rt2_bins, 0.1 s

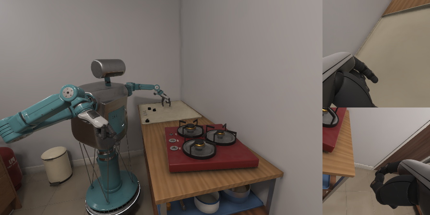R 403 -439 233, 0 0 -100, 99 -17 0, 0, tips 32 78 95, 29 110 121, 5 40 64. L 331 652 70, 0 0 -100, -100 -9 0, 39, tips 15 -10 125, 15 -84 126, 6 -44 74. Base. Camera 815 -869 529, -32 90 -29, 95 32 -5

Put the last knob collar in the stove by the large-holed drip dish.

0 128 128 128 128 128 128 255 128 128 128 128 128 128 128 128 128 128 128 128 128 128 128 150 128 128 128 128 128 128 128 128 128 126 117 131
